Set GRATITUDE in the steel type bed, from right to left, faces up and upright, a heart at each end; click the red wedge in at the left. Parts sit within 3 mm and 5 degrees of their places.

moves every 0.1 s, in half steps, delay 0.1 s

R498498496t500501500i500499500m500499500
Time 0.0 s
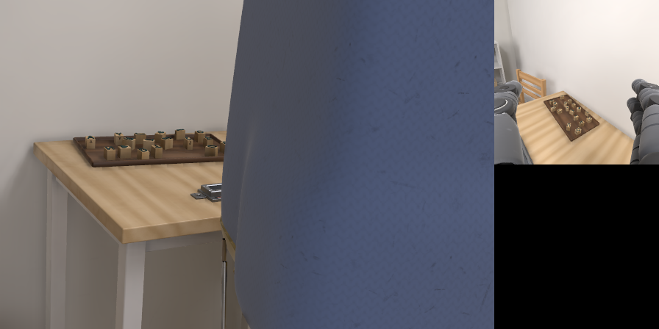C516 R548525634403506522521496598152t500408677i515590678m485590678e688601571

R495498498500496500500t500509500i500491500m500491500
R488500499501492502500t500512500i500488500m500488500
R477504503503482505500t500511499i500489499m500489499
R465508507505470509500t500508499i500490499m500490499
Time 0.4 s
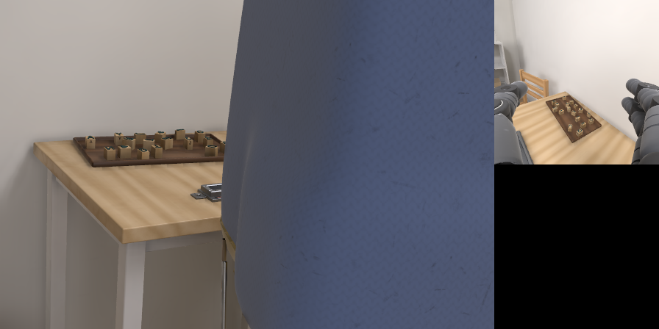C516 R547525634402505517517496598139t500418677i515580679m485580679e687601572

R451514510507460512500t500507500i500489500m500489500
R439516512509452520500t500506500i500488500m500488500
R430518510511450526500t500506500i500488500m500488500
R427520507515452528500t500507500i500488500m500488500
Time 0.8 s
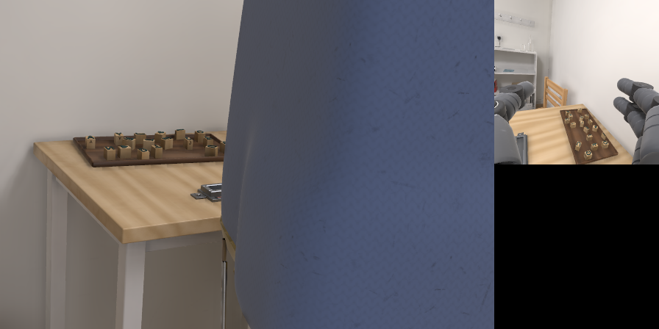C516 R536529636401493486487490599117t500427677i515566678m485566678e675605580

R425522504518454529500t500508500i500488500m500488500
R420522502520458533500t500508500i500488500m500488500
R416522500523464531500t500509500i500488500m500488500
R413522494527468529500t500509500i500488500m500488500
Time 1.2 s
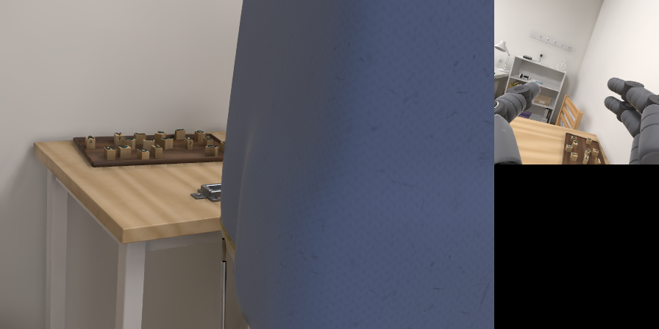C516 R520534637415476453460470587094t500436677i515552678m485552678e655605594

R413522490530472527500t500510500i500488500m500488500
R411524486533476523500t500510500i500488500m500488500
R414522483535482520500t500510500i500488500m500488500e431414582
R417522481540486515500t500511500i500488500m500488500
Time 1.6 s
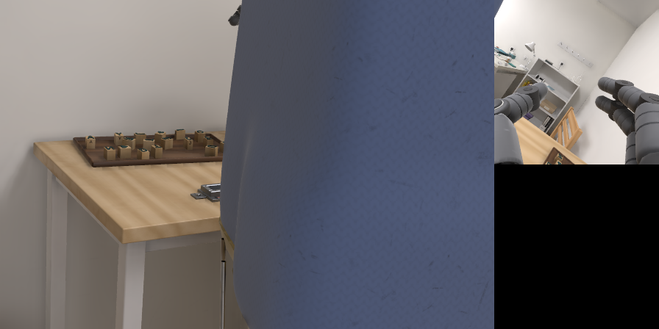C516 R501539635432475431453444568068t500448677i515538678m485538678e638593611

R419522480544490510500t500512500i500488500m500488500
R425522479547492507500t500512500i500495500m500495500
R430522479549492503500t500512500i500495500m500495500
R432524479555494500500t500512500
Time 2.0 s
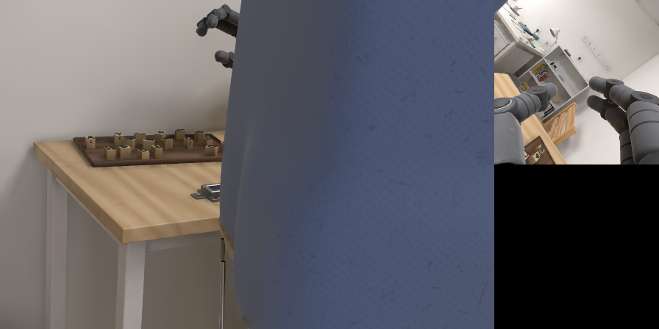C516 R484545631439493421454422542043t500462677i515527678m485527678e626572627

R434524479558492498500t500501500i500499500m500499500
R440526480560490497500t500509497i500491498m500491498
R443526483563488498500t500505500i500499500m500499500
R450526483564486497500t500509498i500495498m500495498
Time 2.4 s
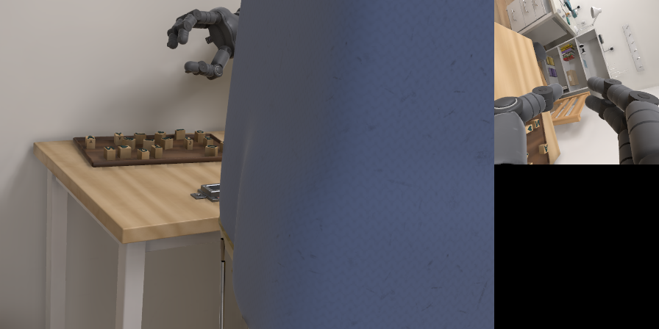C516 R470552628445527421452412504028t500471676i515522677m485522677e615547637

R455526483564484497500t500515496i500490497m500490497
R459526488563480496500t500501500i500500501m500500501
R462526489562476494500t500496502i500505502m500505502
R466522491562472494500
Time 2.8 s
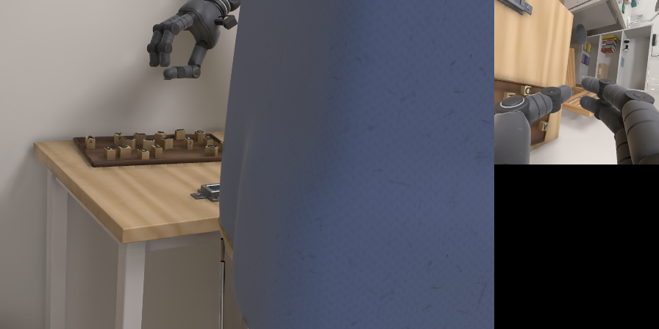C516 R461560626457562435452423458015t500480674i515517677m485517677e602524642

R470524491562470494500
R474522494562466492500
R477520494559464491500i500501500e422402481
R479518495552464491500e429394474
